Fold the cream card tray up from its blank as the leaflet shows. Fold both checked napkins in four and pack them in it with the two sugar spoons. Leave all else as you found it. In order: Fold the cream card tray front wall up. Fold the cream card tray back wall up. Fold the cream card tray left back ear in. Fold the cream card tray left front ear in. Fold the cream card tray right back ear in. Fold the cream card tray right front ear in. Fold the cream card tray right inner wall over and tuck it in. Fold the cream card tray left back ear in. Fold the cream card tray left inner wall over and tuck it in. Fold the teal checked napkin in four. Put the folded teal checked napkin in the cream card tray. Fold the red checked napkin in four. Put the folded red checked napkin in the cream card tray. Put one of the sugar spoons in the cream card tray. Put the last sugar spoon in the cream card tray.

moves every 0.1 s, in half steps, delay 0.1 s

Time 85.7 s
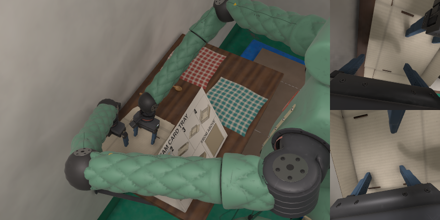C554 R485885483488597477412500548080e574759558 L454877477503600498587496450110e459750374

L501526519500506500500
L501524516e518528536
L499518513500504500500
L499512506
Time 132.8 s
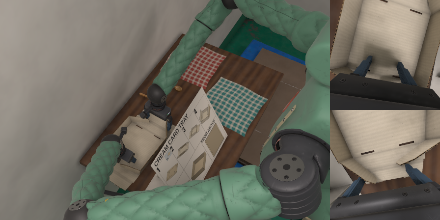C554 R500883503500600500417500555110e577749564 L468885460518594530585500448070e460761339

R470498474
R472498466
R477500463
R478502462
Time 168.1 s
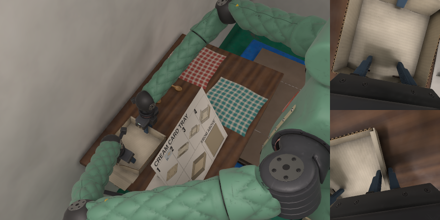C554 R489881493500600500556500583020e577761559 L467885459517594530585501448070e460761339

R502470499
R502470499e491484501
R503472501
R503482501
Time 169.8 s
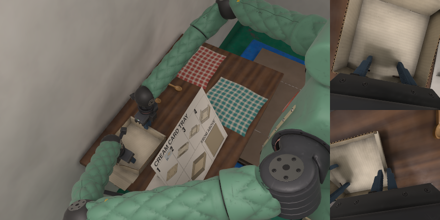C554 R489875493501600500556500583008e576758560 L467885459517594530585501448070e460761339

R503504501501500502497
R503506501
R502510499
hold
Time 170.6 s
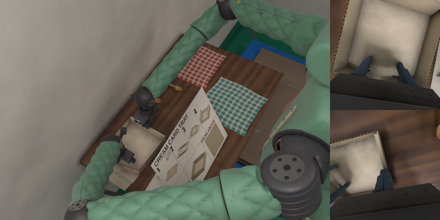C554 R489875493500600500556500583000e576758560 L467885459517594530585501448070e460761339

R502486499500500500540
R499478496500500500540
R499474496500498500540
R500480493499488503534
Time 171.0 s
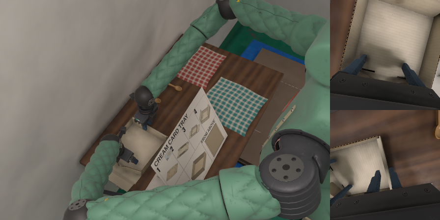C554 R489873492500600500556500583047e576757561 L467885460518594529585500448109e460761339

R499486491498478504500 L508508494
R497494492496472505500e488496494 L505500494498500504500
R495498493496470505500 L500488493495502506500
R497500492498470504500 L495476493493504507500
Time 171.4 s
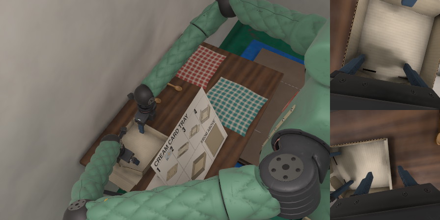C554 R488871491498600498541503591070e576755561 L467885459517594528585500448110e459760340

R496498491498470504500 L494470492492504506500
R496498491496468505500 L497470492491504504500
R498498489496468505500 L497470492491504504500
R499500491496470505500e487500492 L495472493492504506500e493480525
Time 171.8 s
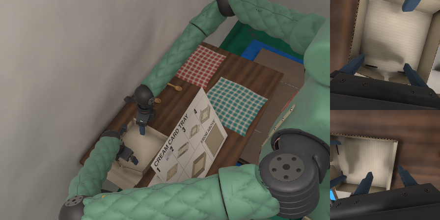C554 R486871489495600495519506598070e576755561 L466880458514596522584500445110e458754340

R496498491497470507500 L496474491490502507500
R494498492499470506500 L494474492490500507500
R497500492498470504500 L496478491490500507500
R499500491496470505500 L496480491490500507500
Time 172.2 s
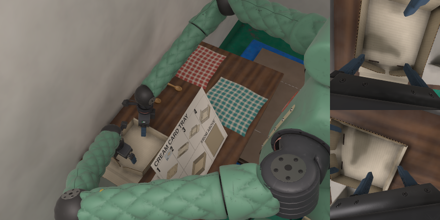C554 R485871487493599492497508600070e575753561 L464875456510598515583500444110e456749342

R499502491496470505500 L495482486490500507500
R497504492497470507500 L492486481492500506500
R498504494498472508500e490504492 L487492477493500505500
R499506496498472508500 L485496474493500505500
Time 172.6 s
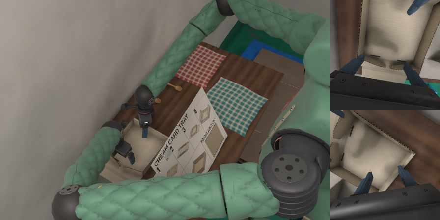C554 R484873486491599488474510596070e575753561 L462872453506599509583500444110e455745342

R498508494500470510500 L483500473493500505500
R501510494500470510500 L483500473493500505500
R499508496498470508500 L482500471492500506500e500496510
R499508496497472509500 L486502473492500506500
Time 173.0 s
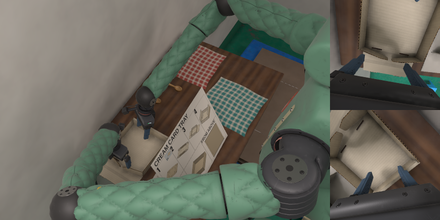C554 R484875485487598485453508588070e575754561 L458872447503600504583500444110e455744341

R499508496498472511500 L487506477493500505500
R501508497500472510500 L491510484
R499506496498470508500 L495514489498500501500
R499508496498470508500e489506491 L499520491
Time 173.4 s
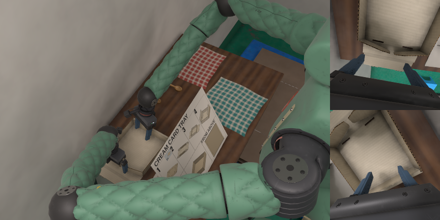C554 R483877484484597480435505576070e576755561 L456874443500600501583500444110e455744340

R499508496500470510500 L499522496
R499508496500470510500 L501524497
R502510496498474508500 L502524499
R502512496499484506500 L503522498
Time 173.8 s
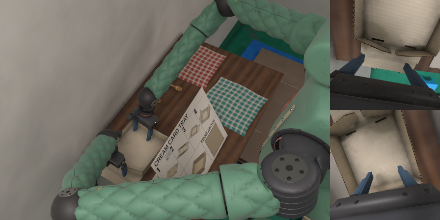C554 R482879484483596476420501560070e575755561 L455880442500600500583500444110e456747341

R503516498 L503520498
R503520498 L502512499
R503524498500500500500 L502504499
R502524499
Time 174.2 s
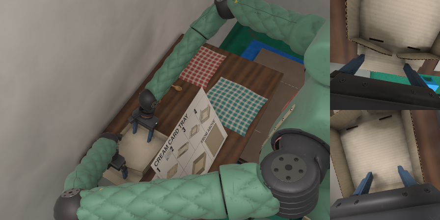C554 R483883483483595475417500556070e575758559 L455884442500600500583500444110e456750342

R503518501e487516485 L504496502e501504519
R503512501 L511496512e500506529
L519498524
L523500530
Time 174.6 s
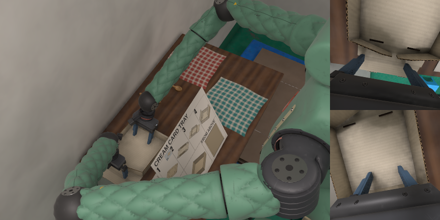C554 R483885483483595475417500556070e575759559 L456883444500600500583500444110e456750345

L522498531
L522498531
L523496530
L522496528
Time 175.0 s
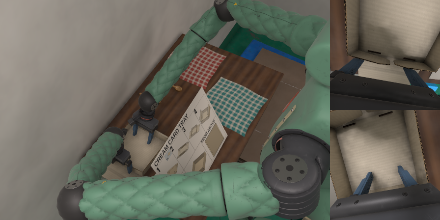C554 R483885483483595474417500556070e574759559 L461884450500600500583500444110e457751350

L523496530e506510540
L522496531e506508540
L522496531
L523498530
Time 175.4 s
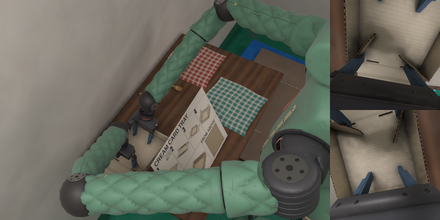C554 R483885483483595474417500556070e574759559 L465883457500600500583500444110e457752357

L520498530
L520496530
L522496529
L516498516
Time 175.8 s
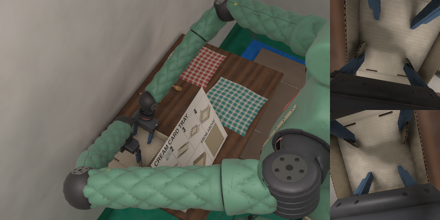C554 R483885483483595474417500556070e574759559 L469883463500600500583500444110e458754362

hold
hold
hold
L507498495
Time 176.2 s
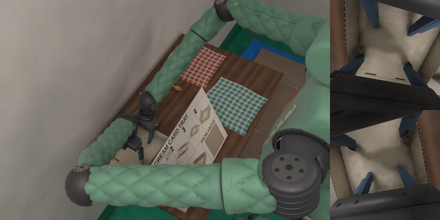C554 R483885483483595474417500556070e574759559 L471884465500600500583500444110e459754363

L513498491
L516498489e501500504
L515498490500498500500
L513496491
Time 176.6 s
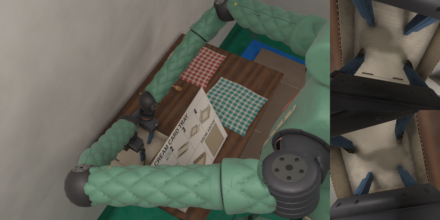C554 R483885483483595474417500556070e574759559 L473884463500600500583500444110e458753362

L515496490
L515496490
L511498488
L496498481
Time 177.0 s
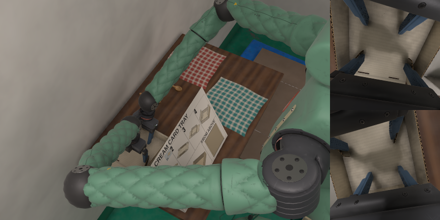C554 R483885483483595474417500556070e574759559 L476883461500600500583500445110e458753360

L482496474
L471496469
L471496469
L473496468
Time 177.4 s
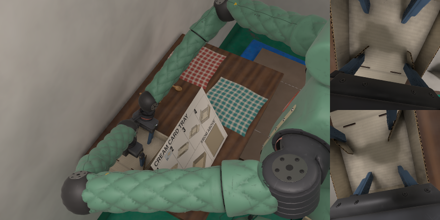C554 R483885483483595474417500556070e574759559 L471883455500600500583500445110e457752354

L475496467e497494482
L473496465
L475494464
L479492466
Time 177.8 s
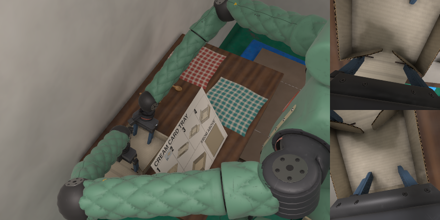C554 R483885483483595474417500556070e574759559 L465883448500600500583500445110e456750348

L479488466
L482480471
L486472476
L488466479e495480486
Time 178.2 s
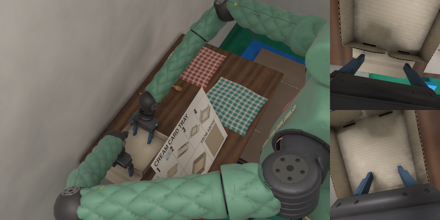C554 R483885483483595474417500556070e574759559 L461879442500600500583500445110e456747341

L489464481
L494476487
L499490496
hold
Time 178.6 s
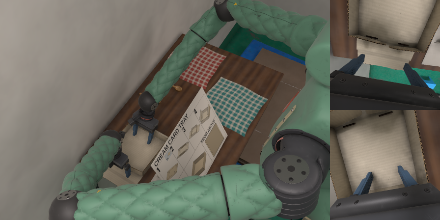C554 R483885483483595475417500556070e574759559 L459875439500600500583500445110e455743338

hold
hold
hold
L503498501
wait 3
L501498497499492498492
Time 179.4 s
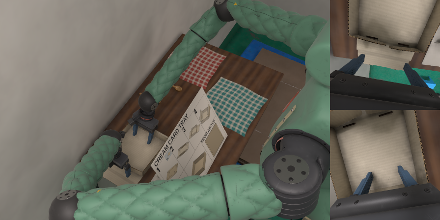C554 R483885483483595475417500556070e574759559 L459875440500600500583500445110e455743338

L498500494499484496500
L497502492501480494500
L498504489503478493492
L496504488503474493500
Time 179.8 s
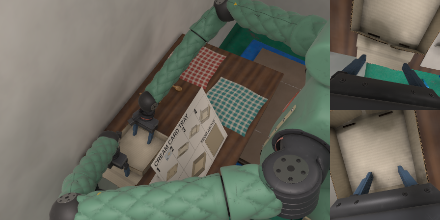C554 R483885483483595474417500556070e574759559 L458875438504600501590497457094e455745335

L496502488502472492492
L496502488502470492500e504514492
L495504486503468491492e505516489
L494504487502468489500e505518487
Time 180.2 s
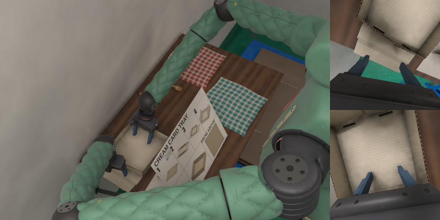C554 R483885483483595475417500556070e574759559 L457876436510599504597491477078e456747331

L495504486502468489492e507522485
L494504487503466491500e507520485
L493506486502464489492e507518483
L493504486502464489500
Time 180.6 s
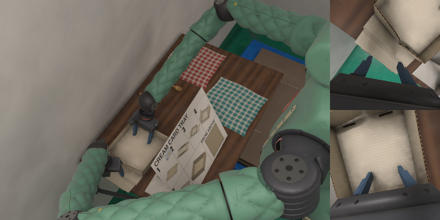C554 R483885483483595475417500556070e574759559 L455878433516598509599483502062e458750325

L493504486502464489492
L493504486502462489500
L493504486502464489492
L495504486502464489500
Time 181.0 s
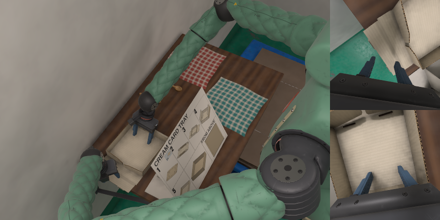C554 R483885483483595475417500556070e574759559 L453879429521596516593475528046e460753319

L494504487503464491500e506514488
L491504487503464491500
L492504488503466491500
L494504487502466489500
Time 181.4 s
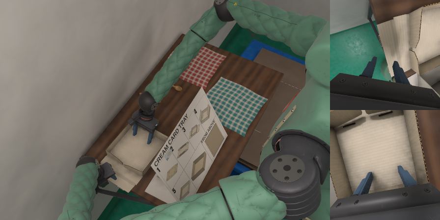C554 R483885483483595475417500556070e574759559 L451881427523594523580468550046e461754314

L494504487502468489500
L493502490503470491500
L494502492502472492500
L494502492500474493500e503508498
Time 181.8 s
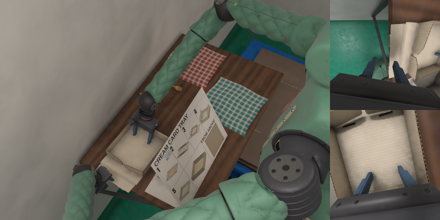C554 R482885483483595475417500556070e574759559 L449882424524592530564461566046e463757309

L494502492501476494500e503510501
L495500493501480494500e505510497
L497500492501482494500e504512499
Le502510503
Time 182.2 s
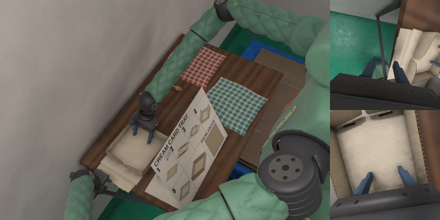C554 R482885483483595475417500556070e574759559 L448883423523591535551458575046e464757306

L502498499502496499500
hold
hold
hold
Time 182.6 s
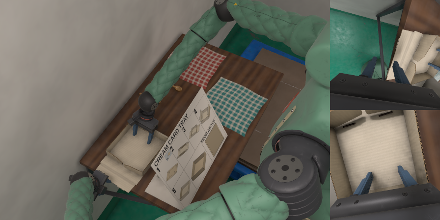C554 R482885483483595475417500556070e574759559 L448883422523590536550457576046e465757305

hold
L503506501
L504516502
L504522502
L502524503
L502526503
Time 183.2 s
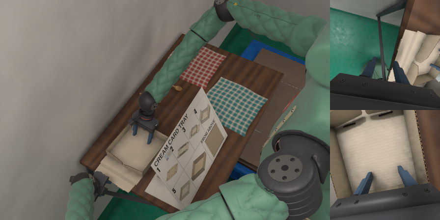C554 R482885483483595475417500556070e574759559 L448887422523590536550457576046e465760307

L505526504e501522526
L506522501
L501516502
L505510507
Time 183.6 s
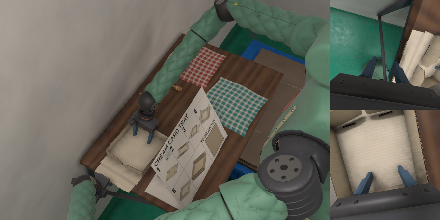C554 R482885483483595475417500556070e574759559 L448893423524590536549457576046e466763309

L510502510
L510496510
L508492509
L507486507
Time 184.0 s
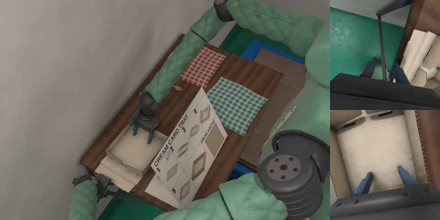C554 R482885483483595475417500556070e574759559 L449893425523590536550457576046e465764311

L506480505498500501500
L507472507497500502500
L508468509493500505500
L510464510490502507500e484474526
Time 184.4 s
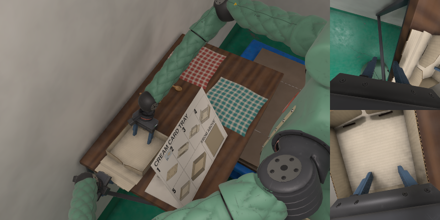C554 R482885483483595475417500556070e574759559 L449889425522591534550459576045e464760310

L512462514488502508500e481468532
L515462519487500509500
L516464520485500510500
L519464524484500511500
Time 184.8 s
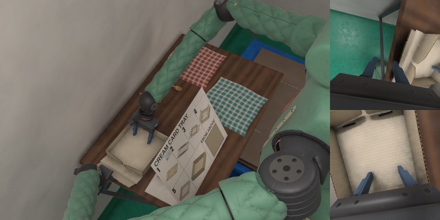C554 R482885483483595475417500556070e574759559 L451882427516595526552469579045e460752315

L521466527482500510500
L522470529482500510500
L523470530482502510500
L523472530484502511500e485482563
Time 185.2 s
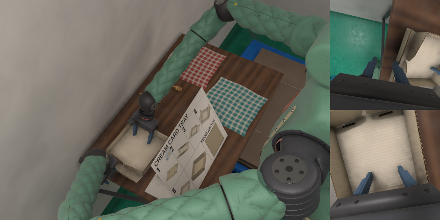C554 R482885483483595475417500556070e574759559 L454875432509599514554483582045e457746323

L525476533485500510500e487486570
L525482533487500509500
L525486533487500509500
L523492530490500507500
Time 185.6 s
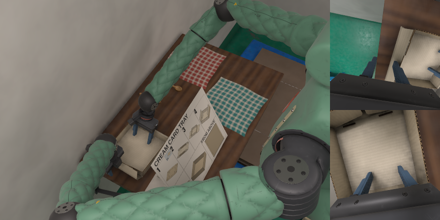C554 R482885483483595475417500556070e574759559 L458871439502600504555495583045e455743334

L522496528492500503500
L520500525
L519504524
L512504514
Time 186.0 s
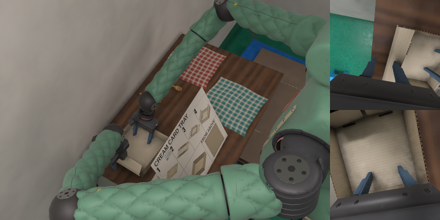C554 R482885483483595474417500556070e574759559 L462870444500600500555500584045e455744341

hold
hold
hold
L505502504500500500492e501506519
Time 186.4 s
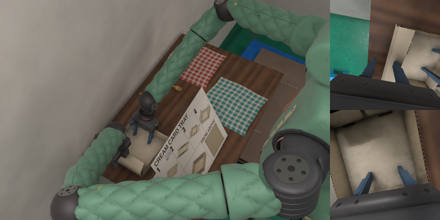C554 R482885483483595474417500556070e574759559 L463871446500600500555500584045e455744341

L510504510e501506526
L512504514
L511506512
L508508509
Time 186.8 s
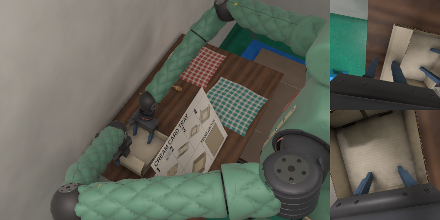C554 R482885483483595474417500556070e574759559 L464871448501600500555499584037e455744344

L506512505
L504516502
L503518501
L502520499
